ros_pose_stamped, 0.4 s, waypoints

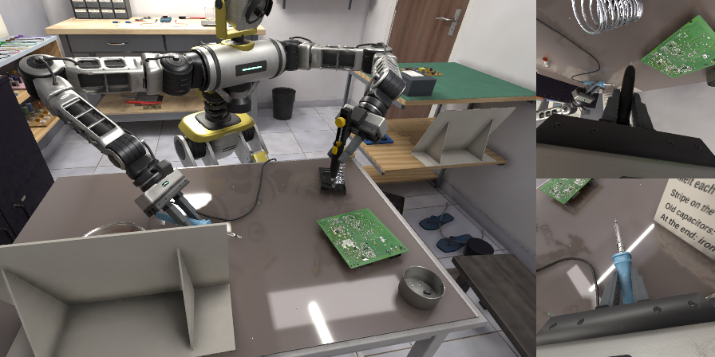R 379 -372 764, 60 33 -73, 48 -88 0, 19. L 502 -38 882, 0 -74 -67, 100 0 0, 21. Base. Camera 869 -575 1242, -62 54 -57, 64 77 3
right_pose: {position: {x: 0.3790, y: -0.3718, z: 0.7636}, orientation: {x: -0.900, y: -0.232, z: -0.357, w: 0.094}}
right_gripper: {position: 0.0189}
left_pose: {position: {x: 0.5020, y: -0.0381, z: 0.8820}, orientation: {x: 0.645, y: 0.647, z: -0.289, w: 0.287}}
left_gripper: {position: 0.0215}
base: {forward: 0.0000, left: 0.0000, turn_left: 0.000}

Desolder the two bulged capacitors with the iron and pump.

right_pose: {position: {x: 0.3788, y: -0.3720, z: 0.7390}, orientation: {x: -0.901, y: -0.232, z: -0.355, w: 0.094}}
right_gripper: {position: 0.0000}
left_pose: {position: {x: 0.5020, y: -0.0380, z: 0.8817}, orientation: {x: 0.645, y: 0.647, z: -0.289, w: 0.287}}
left_gripper: {position: 0.0000}
base: {forward: 0.0000, left: -0.0001, turn_left: 0.000}
